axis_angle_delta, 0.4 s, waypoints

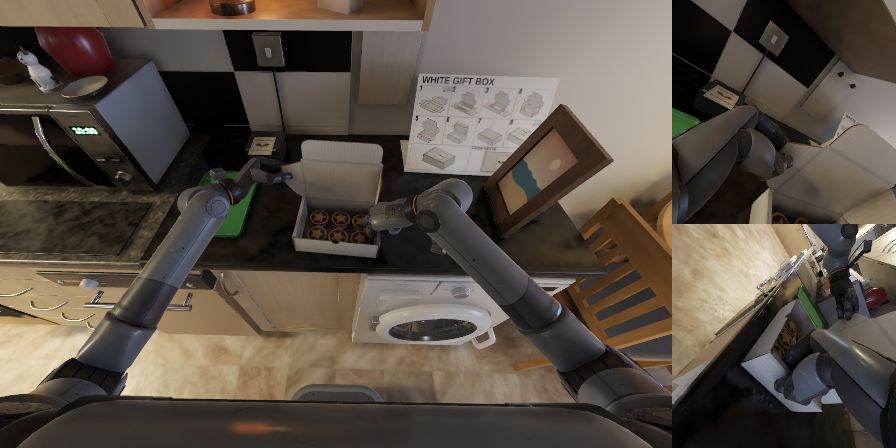R 515 -108 50, 31 1 -95, 10 99 4, 4, tips 17 39 122, 25 59 124, 6 59 124, -13 42 57. L 624 136 156, 21 -94 -27, -98 -21 -2, 0, tips 16 -39 123, 24 -52 125, 6 -54 124, -13 -42 57. Base. Head 1 52. Camera 125 1 590, 61 1 -79, 1 -100 0

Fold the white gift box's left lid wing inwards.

right position: -0.3 0.0 0.3; rotation: -0.53 0.15 -0.83 0.1; gripper: 0.0; thumb: 0.4 2.7 -1.3; index: -0.1 -1.3 -0.5; middle: 0.0 -1.3 -0.7; ring: 0.0 -0.1 0.0
left position: 0.0 0.1 0.0; rotation: 0.59 0.44 0.68 0.1; gripper: 0.0; thumb: 0.4 -2.8 -1.4; index: -0.1 1.6 -0.7; middle: 0.0 1.4 -0.8; ring: 0.0 0.0 -0.1
base: 0.0 0.0 0.0
